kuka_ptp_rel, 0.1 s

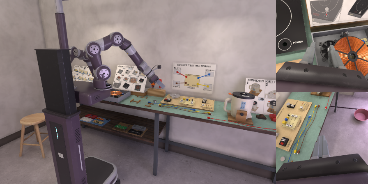R joints 39 -18 74 85 76 -18 122, 366 -520 250, 32 -64 -70, -89 -46 1, 0. L joints 9 43 45 59 -78 -18 -126, 639 213 93, 62 -21 -76, -33 -94 0, 39. Torso joints 713. Base. Camera -791 -884 575, 85 43 -29, 45 -90 -1

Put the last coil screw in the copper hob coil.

L: PTP_REL {A1 2.82, A2 -0.53, A3 0.18, A4 1.11, A5 -1.67, A6 -1.71, A7 -0.70}
